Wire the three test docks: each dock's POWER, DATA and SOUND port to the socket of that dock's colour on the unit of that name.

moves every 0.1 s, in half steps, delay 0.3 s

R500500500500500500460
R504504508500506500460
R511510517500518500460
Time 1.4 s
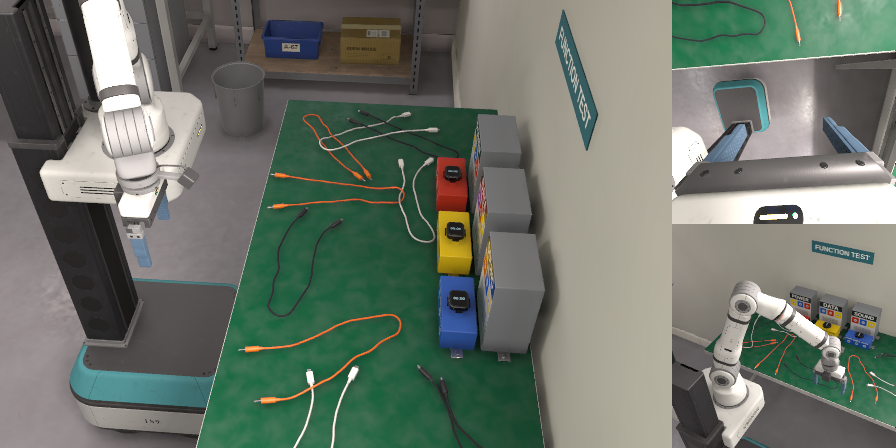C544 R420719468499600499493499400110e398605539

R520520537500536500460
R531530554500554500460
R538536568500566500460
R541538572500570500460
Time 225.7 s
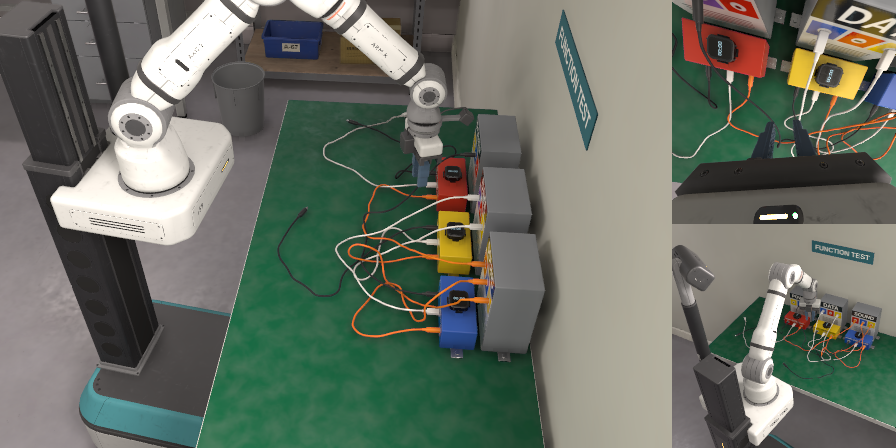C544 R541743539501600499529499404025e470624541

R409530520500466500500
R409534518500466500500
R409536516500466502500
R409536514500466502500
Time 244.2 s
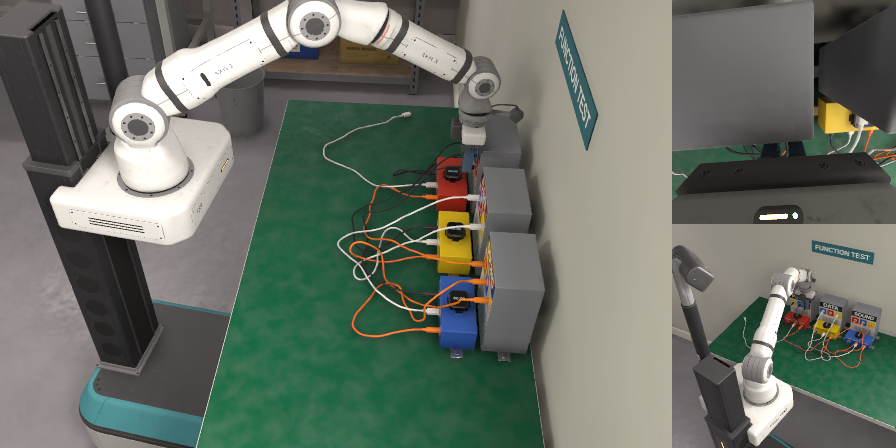C544 R575749556501600499490499400009e491652550

R534500496499500492500
R534500496499502490500
hold
R528500496499500490500
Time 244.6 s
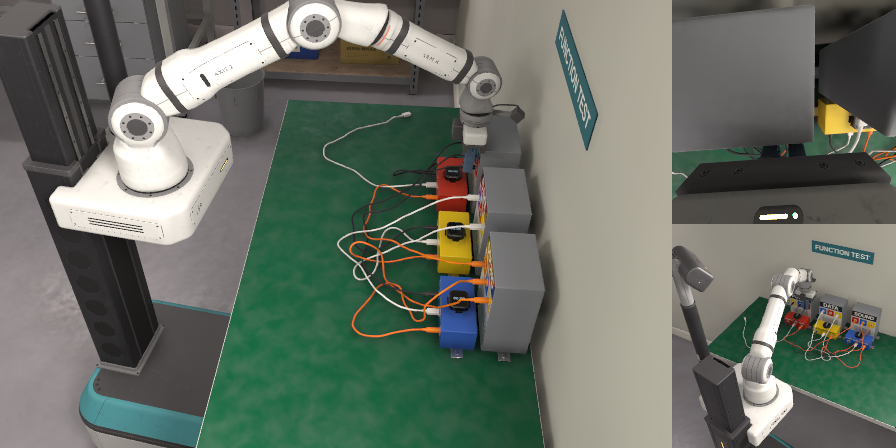C544 R576749556500600499491499400009e492654549

R526500496
R516500497500500494500
R504500500500500496500
R500498500500500498500
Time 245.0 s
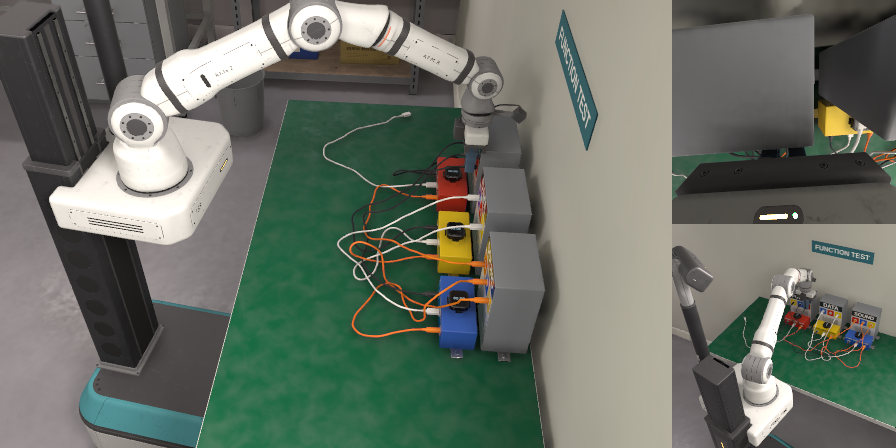C544 R577749556501600499491499400009e492654549

R496498500
hold
hold
R496498500500500500516
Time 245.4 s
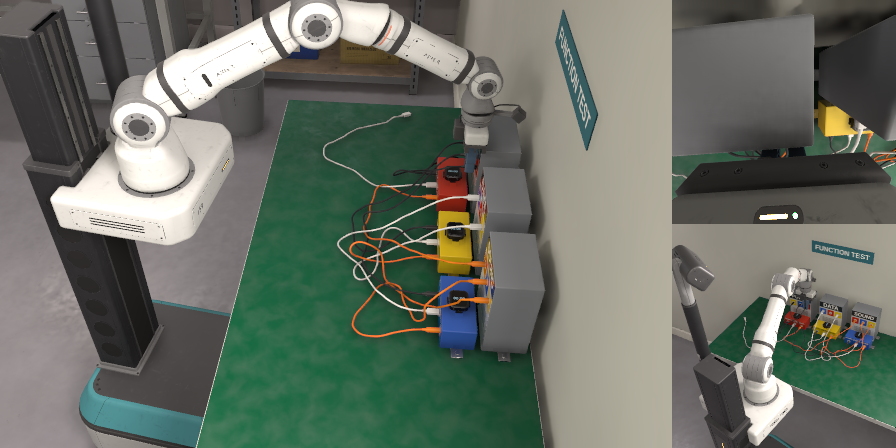C544 R577749556501600499491500400009e491652550

hold
hold
hold
hold
hold
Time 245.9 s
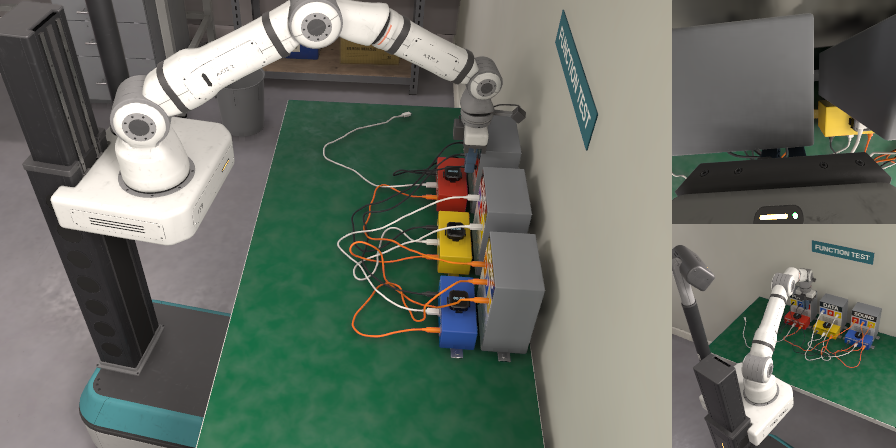C544 R576749556502600499491500400018e491652549

hold
hold
R496484500
R490468505
R480450525500496500500
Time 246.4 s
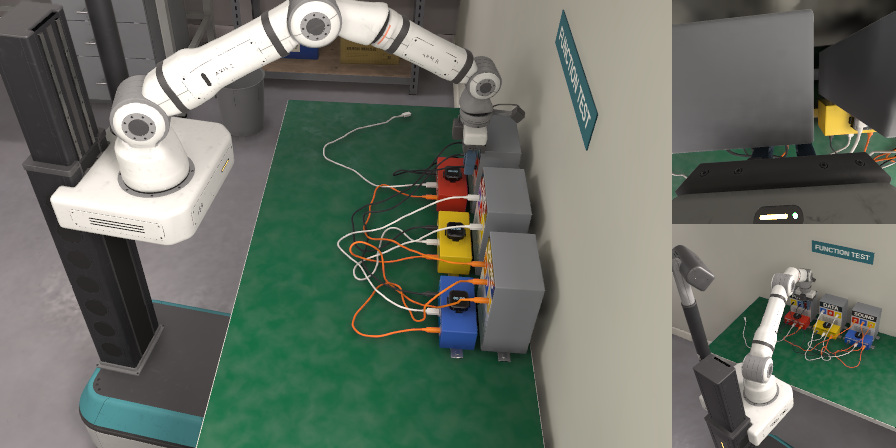C544 R576749556502600499491500400025e491652550

R473448550500490500500
R473466578500486500500
R474490596500484502500
R477504604500482502500
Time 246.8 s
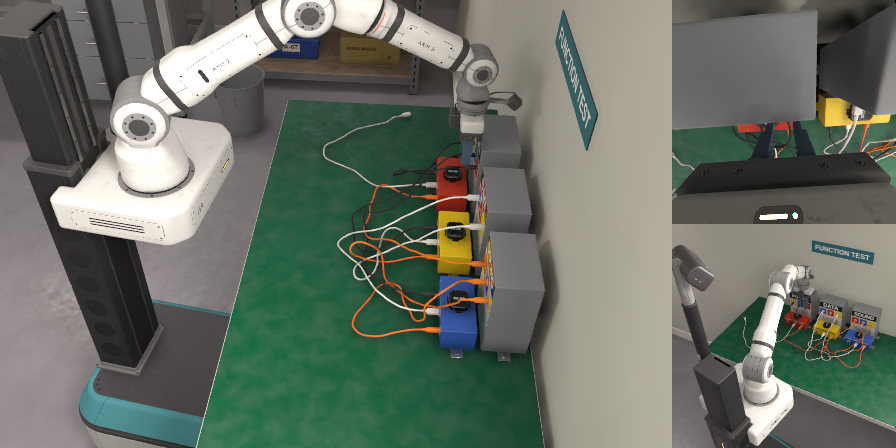C544 R573740561502600499494500400025e487645552

R477510606500480500500
R477516604500480500500
R477520604500480500500
R478528602500480500500
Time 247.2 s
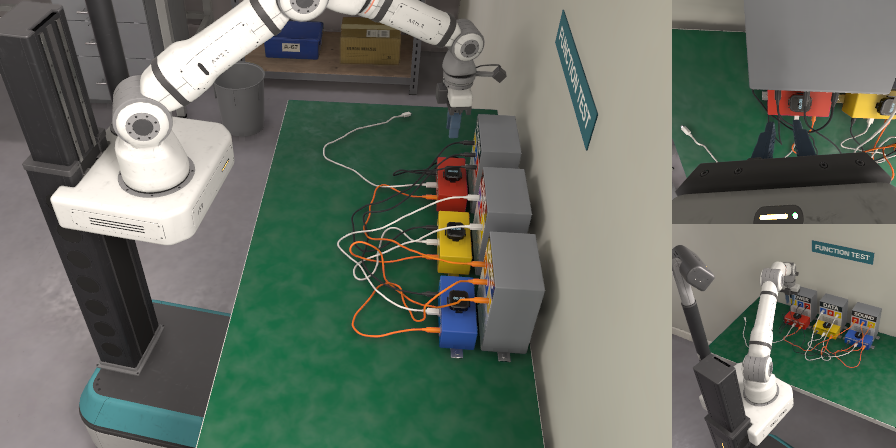C544 R567740585501600499510499400025e484644563

R478532600500482500500
R478536598500482500500
R478540596500480500500
R478540596502480500500
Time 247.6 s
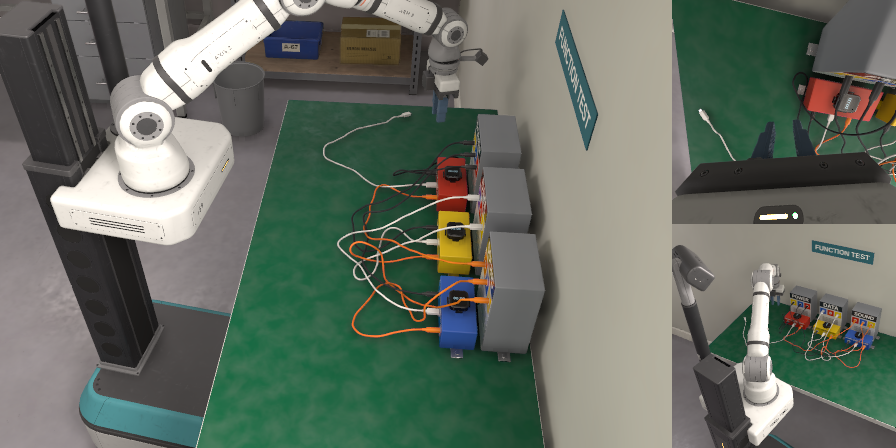C544 R562745605501600499522499402025e483648574

R478540596502482500500
R478540596500482500500
R478542596500482500500
R480540591500482500500
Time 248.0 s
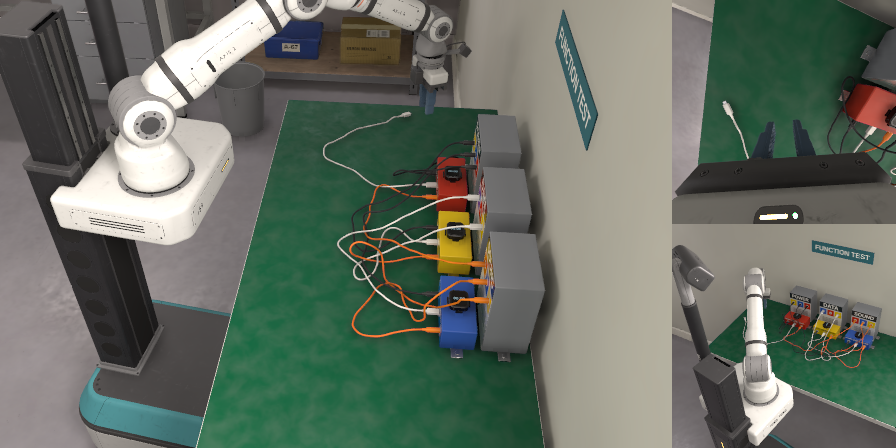C544 R557755628501600499537499407025e483657586

R479536583500482500500
R486526563502488500500
R490516539502494500500
R497506516502496500500
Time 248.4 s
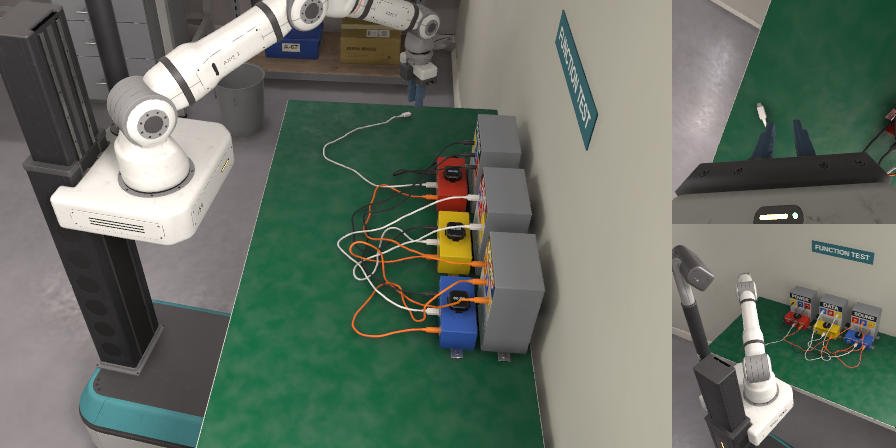C544 R554762645501600499548498412025e482670597

hold
R500498500500500500500
hold
R500500500
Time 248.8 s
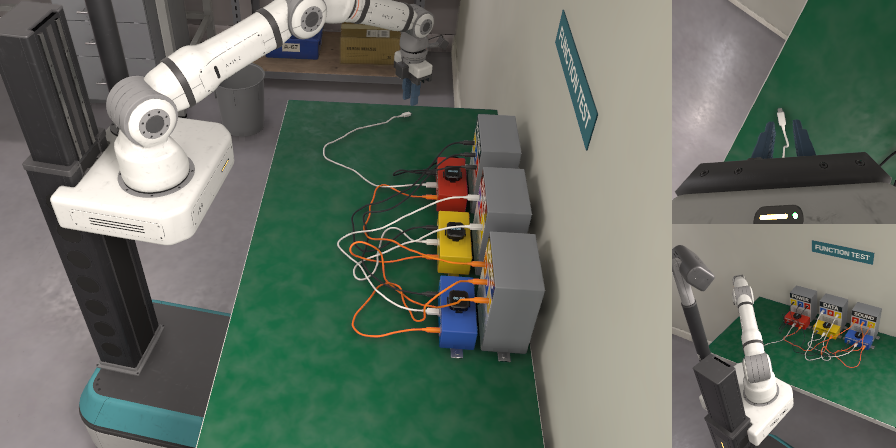C544 R552764650501600500551499414025e481674600

R496510500500496500500
R492520499500492500500
R490536499500490500500
R488546499500488500500
R492542499
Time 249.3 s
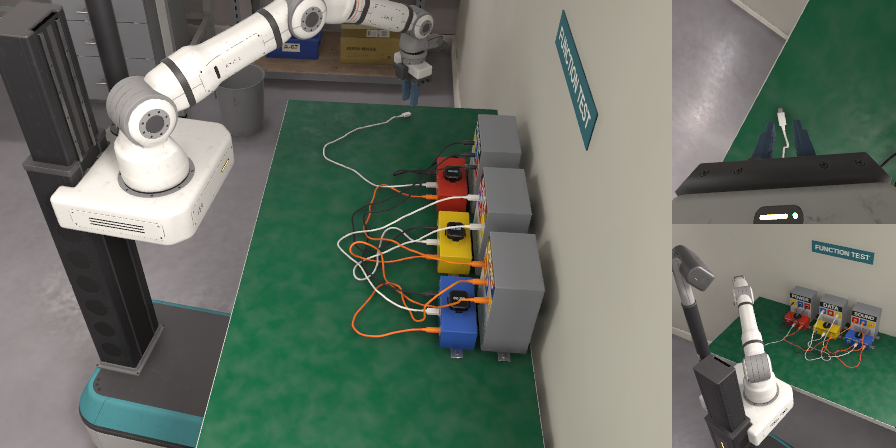C544 R552767650501600499554499416025e481674600

R496530500
R500520500
R500512500
R500506500
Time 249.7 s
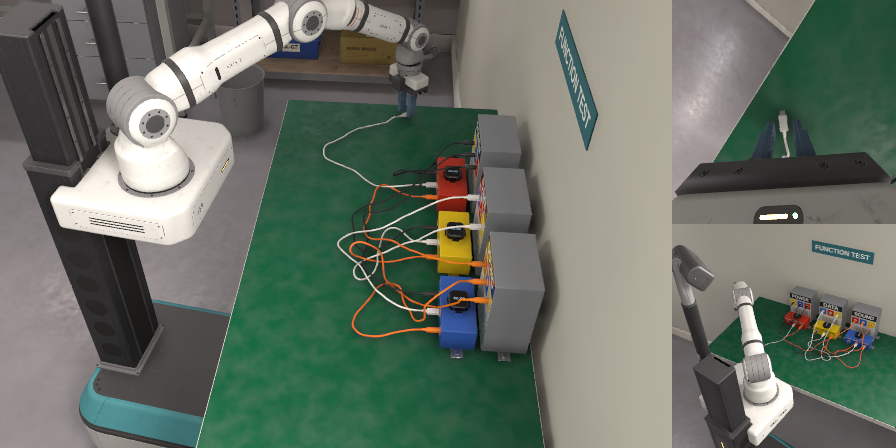C544 R550775650501600499558499419025e482678601

hold
hold
R500500500500500500475
hold
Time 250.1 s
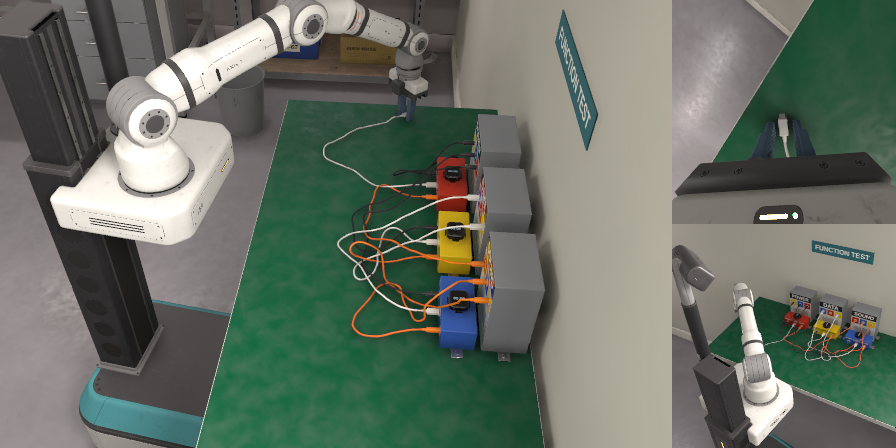C544 R550777650501600500558499419025e482679601

hold
hold
hold
hold
hold
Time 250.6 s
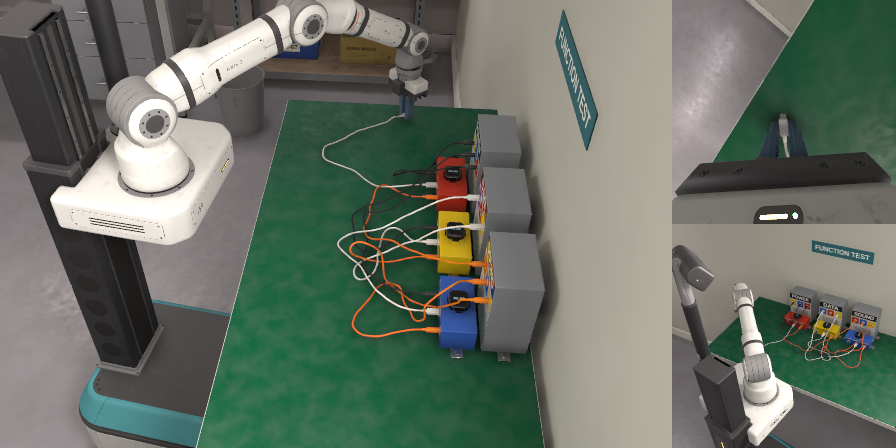C544 R550777650501600500558499419011e482679601

hold
R500484496502504498500
R499464492504508496500
R499432486505516490500
R496412476507522488500
R493408454507528488500
R490422431505530490500
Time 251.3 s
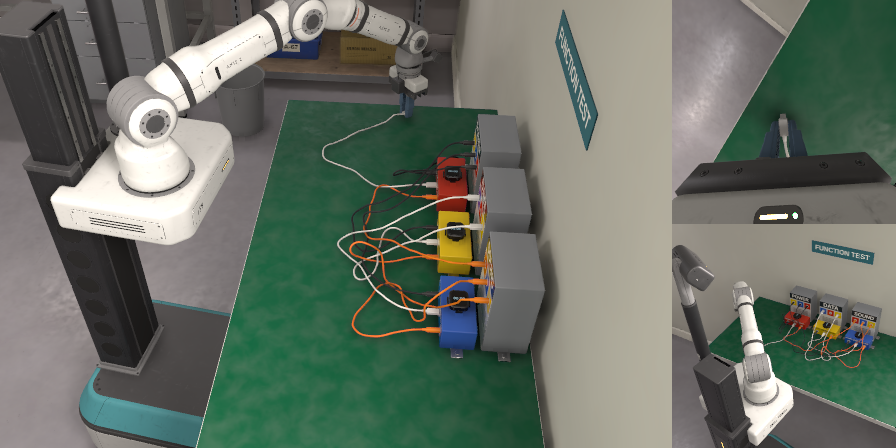C544 R550769649505600502553499415011e480669599

R484444411502530494500
R482464399500530496500
R481476393500528498500
R479482391500526500500
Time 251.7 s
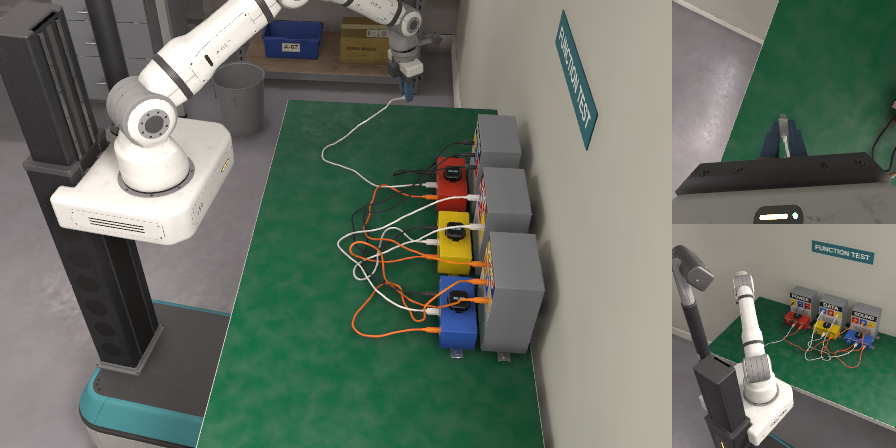C544 R548754638513599505536500407011e474646589

R477482391498528502500
R479482391498528502500
R481482391500526500500
R481484391500524500500
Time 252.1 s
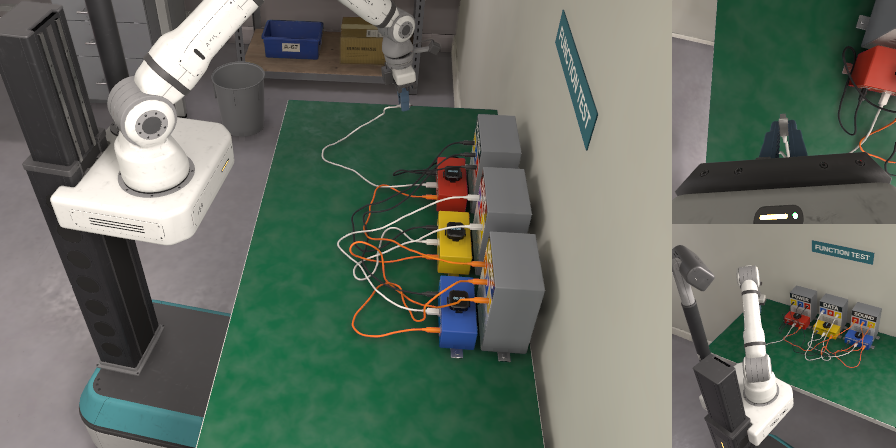C544 R543748612515599502513500401011e470633577

R483484391498522500500
R487486391498520500500
R493488388498518502500
R497488388500514502500
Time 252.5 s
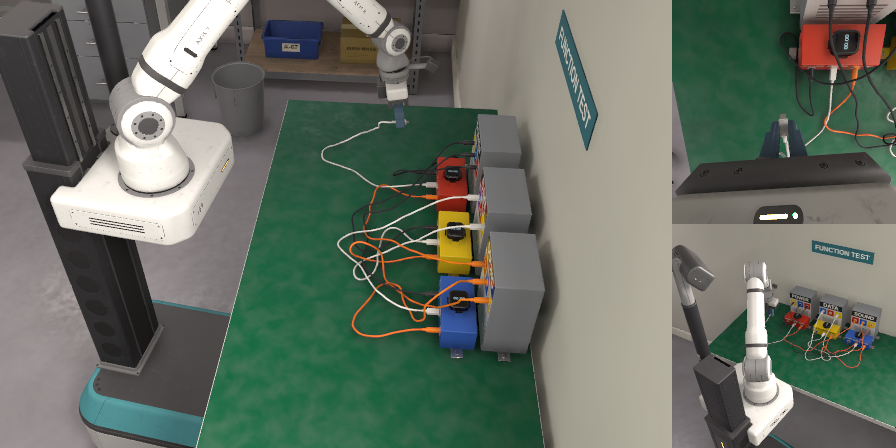C544 R539745591515599500496500400011e466625565

R501490390500510500500
R505492389
R509494389498502500500
R515496391
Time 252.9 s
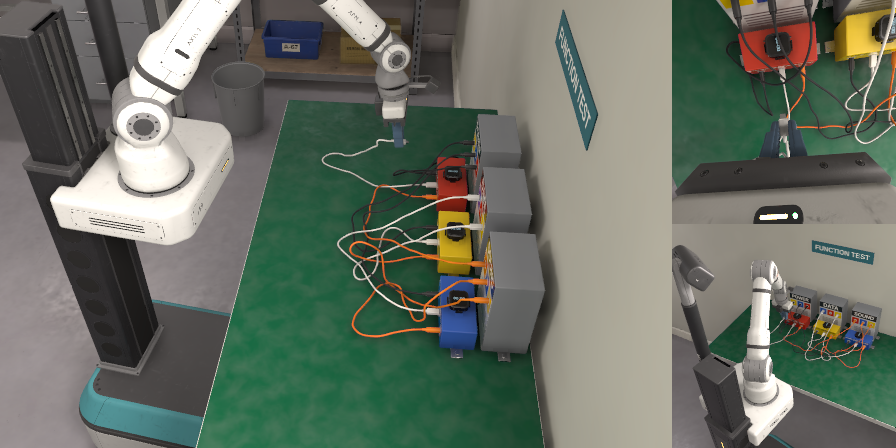C544 R538743567514599498484500401011e464620553

R525496394
R535498396500498500500
R550502405500494500500
R565504418498492500500
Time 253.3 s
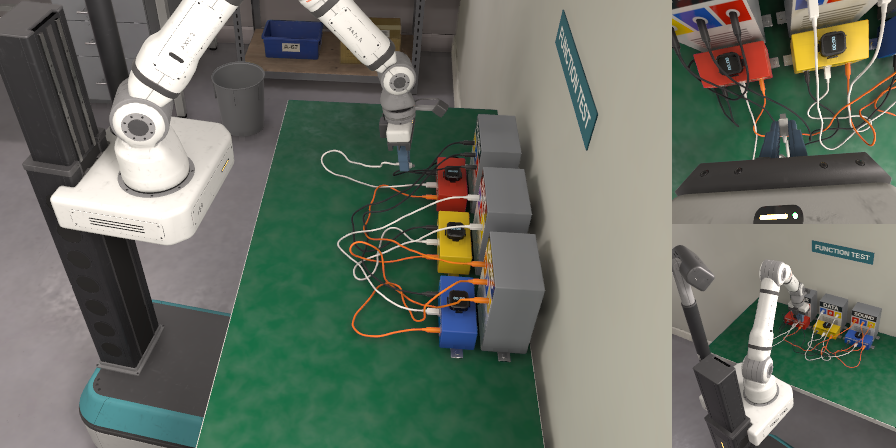C544 R540742543514599497483500401011e465621542

R578510439498492500500
R581516457500492498500
R572522473500494498500
R559522482
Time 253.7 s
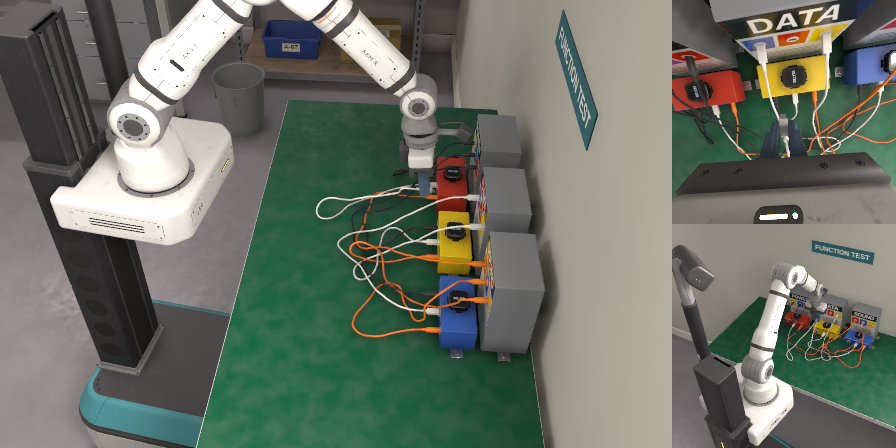C544 R552742524514599497487499401011e474628533

R544522491
R530518496
R516510499
hold
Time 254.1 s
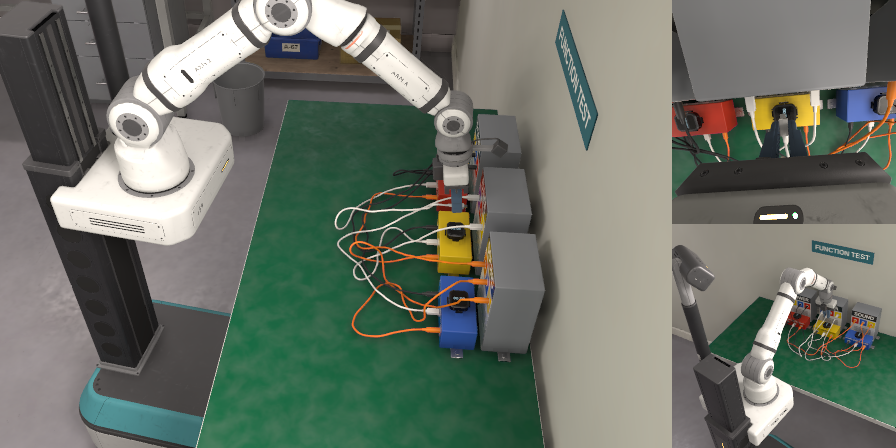C544 R567747518514599498490499400011e483639531

hold
hold
R506500500500498500500
R510500499500498498500
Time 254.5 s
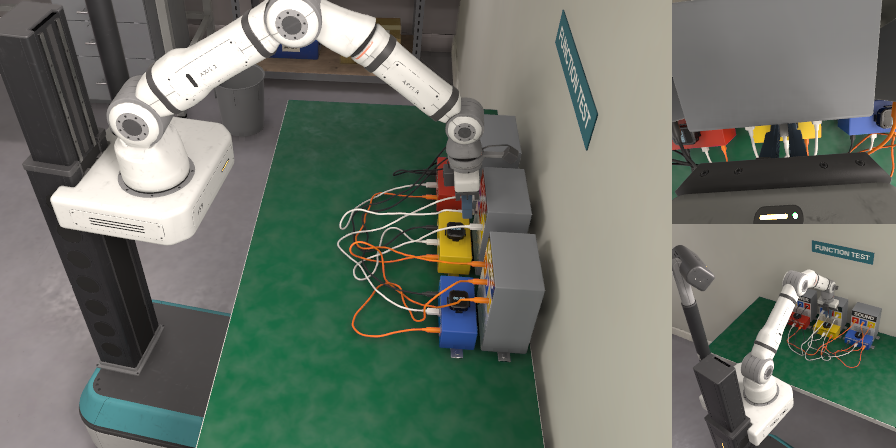C544 R570749518515599498490499400011e484641531

R512500499
R510498499
R510498499
R512500499
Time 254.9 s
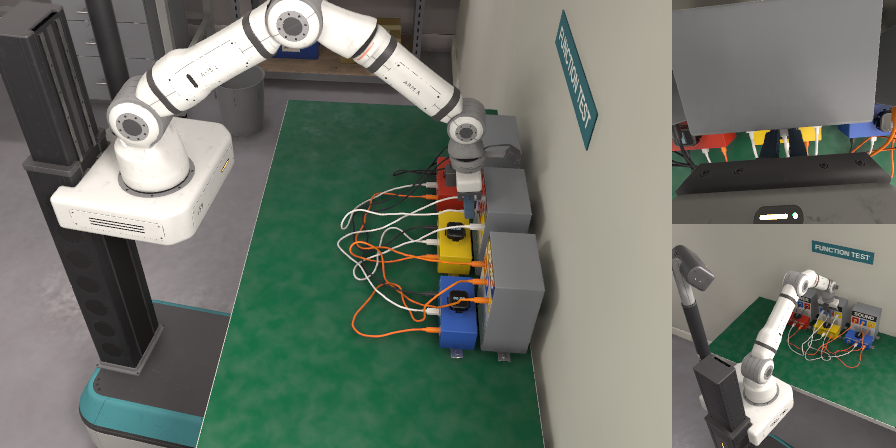C544 R572749518515599498491499400011e485642530

R514500499
R516500499500500496500
R516500499
hold
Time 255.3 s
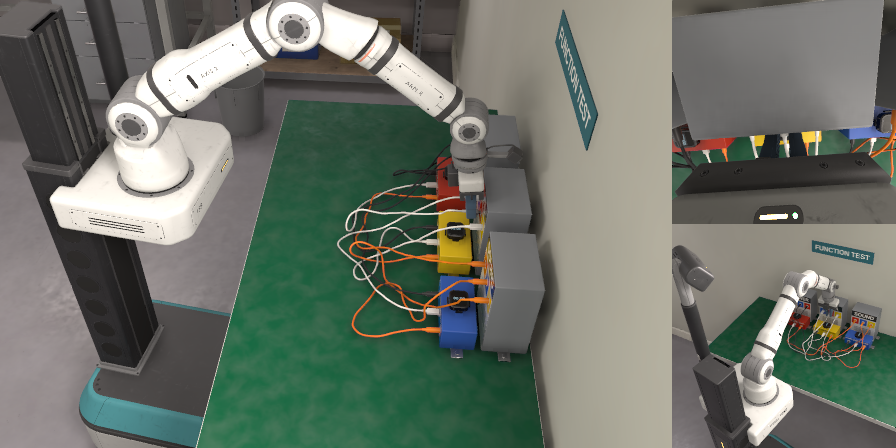C544 R572749518514599498491499400011e486644530

hold
R520500499
R524500498500500494500
R528500498
R530500498497500492500
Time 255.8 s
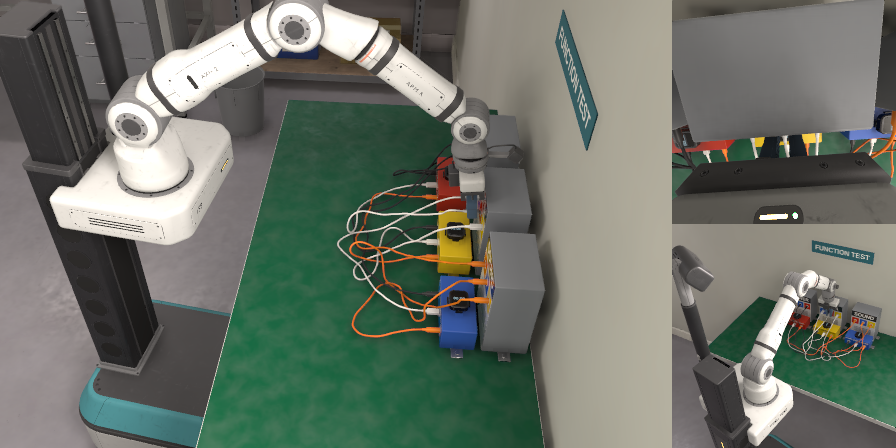C544 R573749518514599498491499400011e486644530

hold
R526500498499500490500
R518500499500500494500
R508500499500500498500
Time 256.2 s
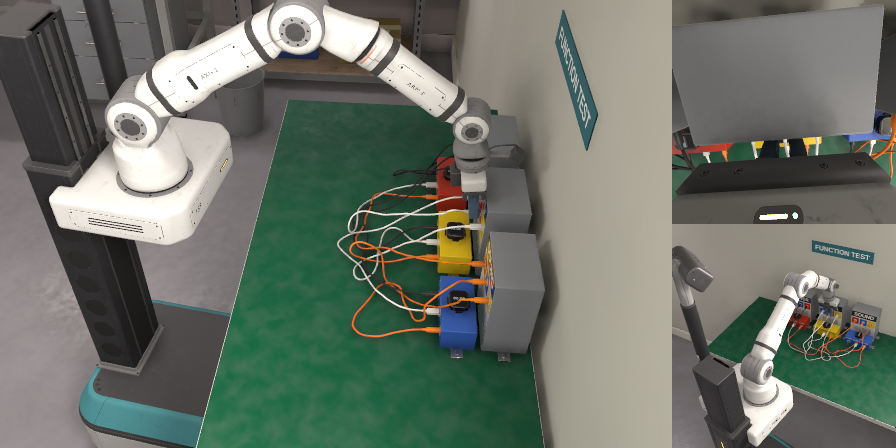C544 R573749518514599497491499400011e487645531

R502498500
R500498500
R498498500500500500500
hold
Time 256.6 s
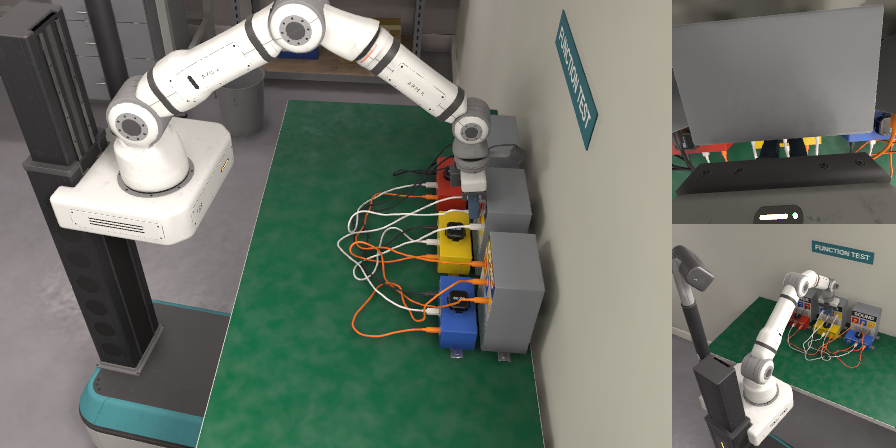C544 R573749518515599498492499400011e486644531

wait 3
R506500500500500498500
R514500499500500496500
R522500499
R530500498500500494500
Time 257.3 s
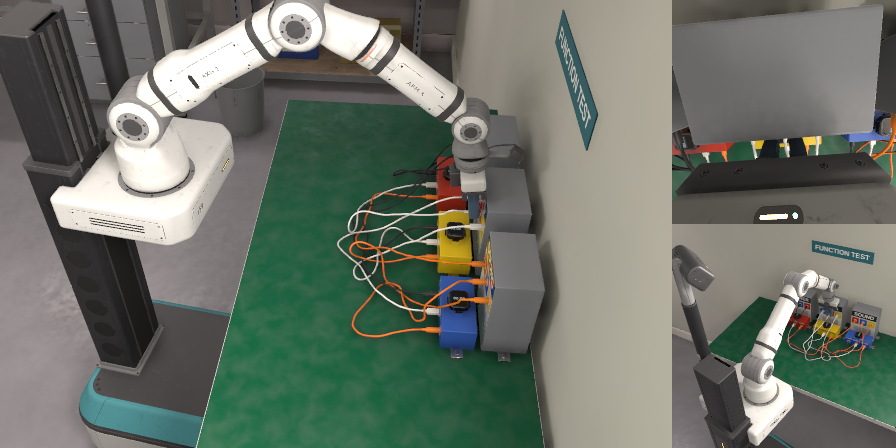C544 R573749518515599498492499400011e486644531

hold
hold
R520500499500500494500
R510500499500500496500
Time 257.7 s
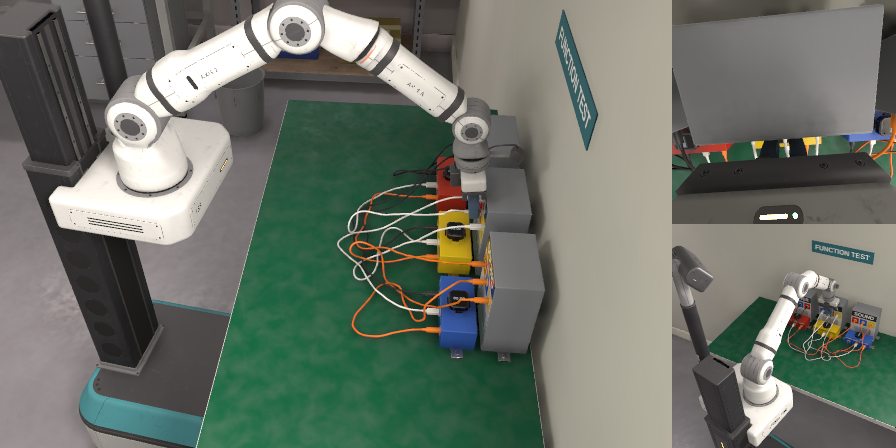C544 R573749518515599498491499400011e487645530

R504500500500500498500
R498498500
hold
hold
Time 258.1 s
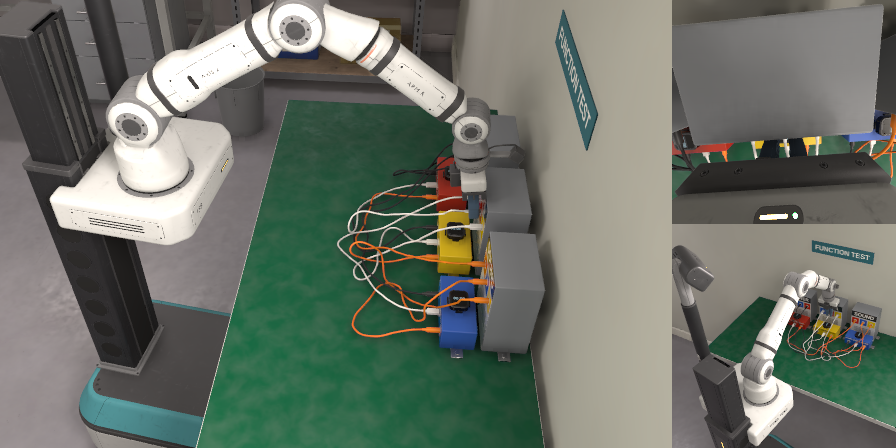C544 R573749518515599498491499400011e486644530

R498498500
hold
R498498500500500502514
hold
R498498500500500500500
hold
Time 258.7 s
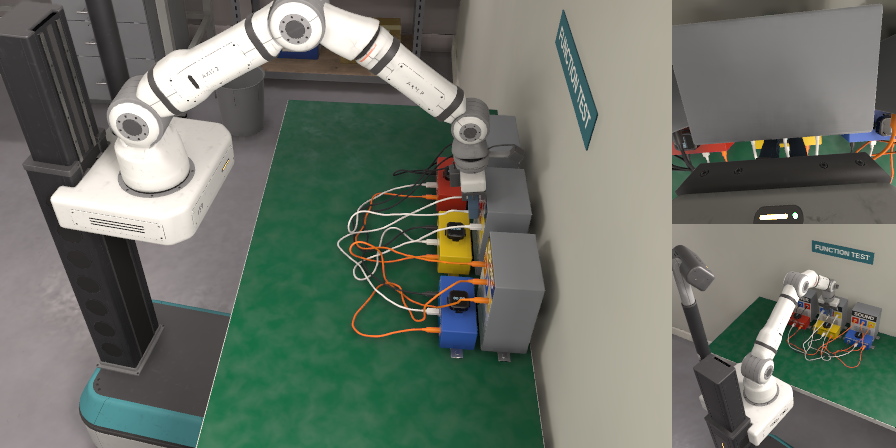C544 R573749518515599498491499400011e486643530

hold
hold
R498500500
hold
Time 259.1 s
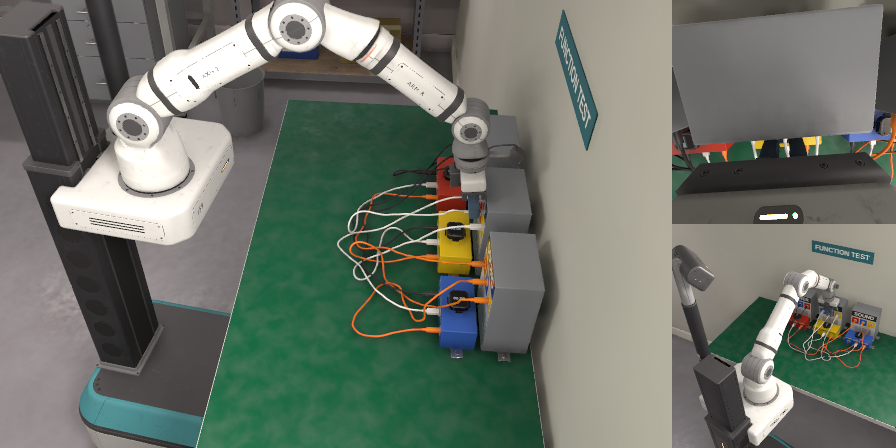C544 R573749518515599498491499400019e486643530

hold
hold
R496490500500500504500
R488476501501500510500
R472460504501500514500
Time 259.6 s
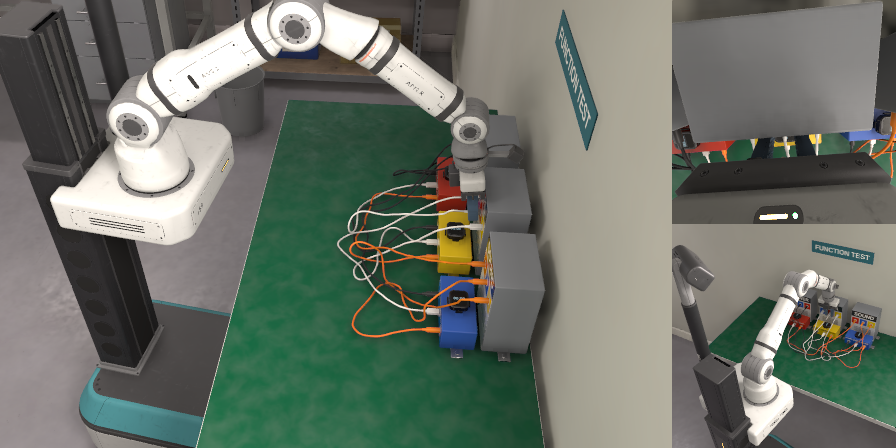C544 R573749518515599498491499400025e486643530

R454452505501500514540
R432458506500500504540
R418470507499500490540
R412476508499500482534
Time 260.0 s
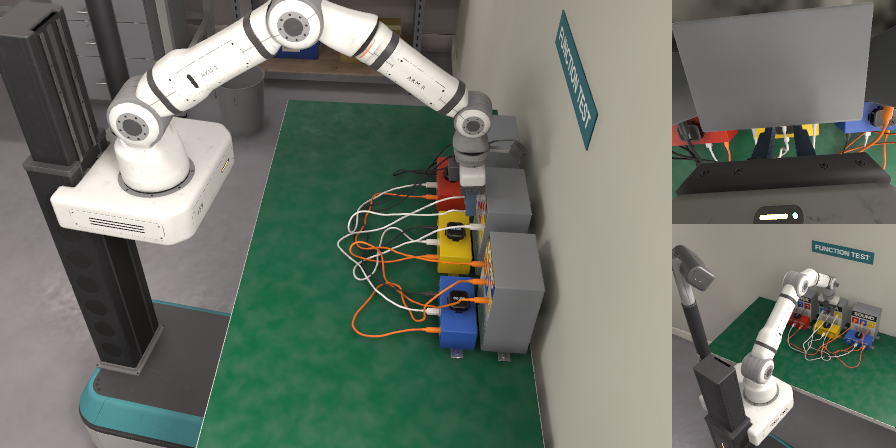C544 R569743518508600498492499400025e483639531

R412480508499500480500
R412482508499500480500
R414482507499500482500
R418482507499500482500
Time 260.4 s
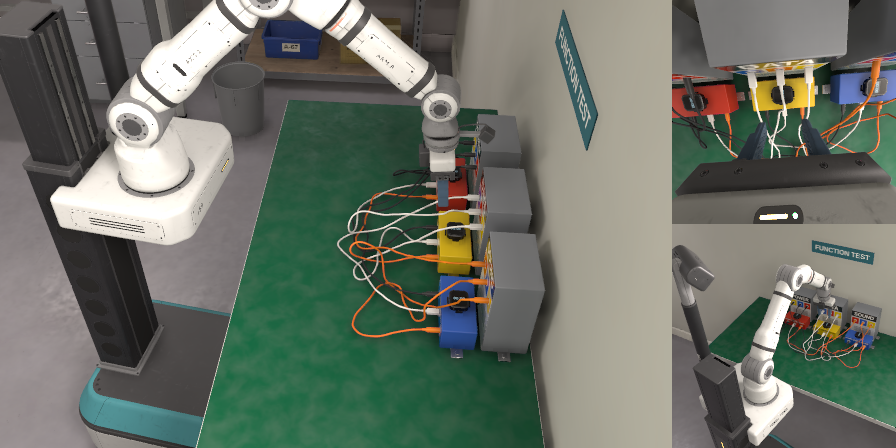C544 R549736520518598498492499400063e466622533

R426484507499500484500
R444488506499500488500
R466492504499500492500
R484498501
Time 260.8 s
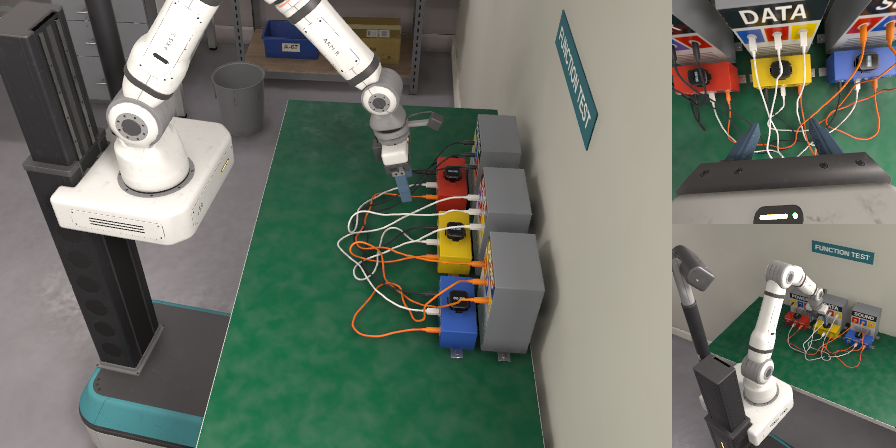C544 R531732522531595497492499400070e449611534

hold
hold
hold
hold
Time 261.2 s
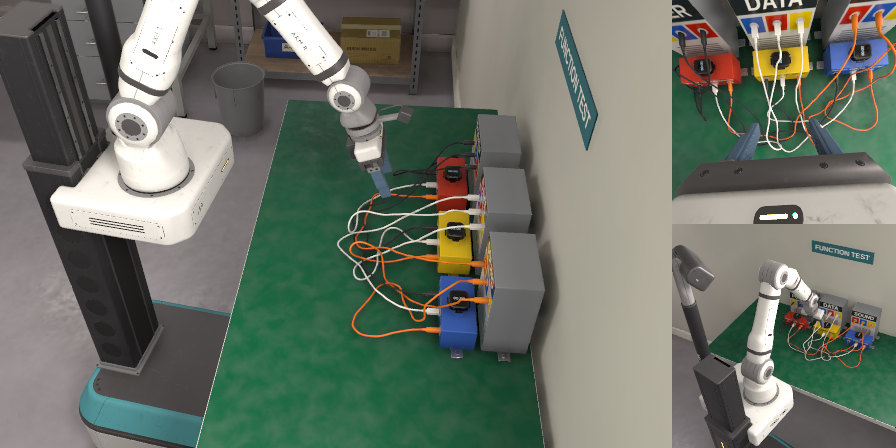C544 R527731522535594497492499400070e445608535

hold
hold
hold
hold
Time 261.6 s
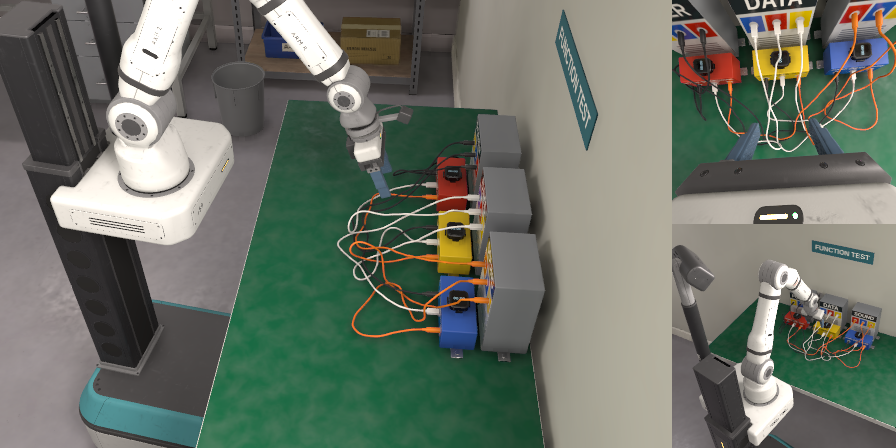C544 R527731522535594497492499400070e445608535

hold
hold
hold
hold
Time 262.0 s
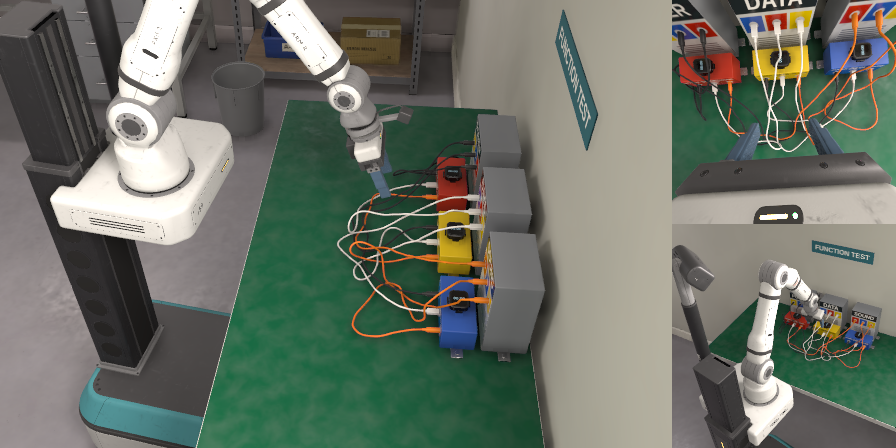C544 R527731522535594497492499400070e445608535

done
